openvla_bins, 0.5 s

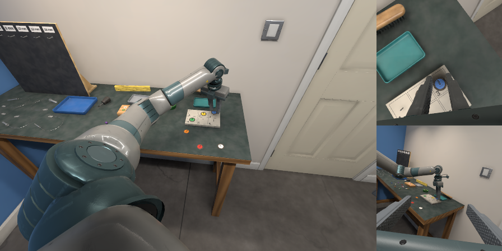R 462 110 375, -57 -50 65, 81 -46 35, 128. L 143 -85 898, 15 56 81, 83 37 -41, 31. Camera 593, 0 -74 -68

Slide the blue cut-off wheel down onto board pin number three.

128 128 128 128 128 128 255 129 133 133 128 128 128 50
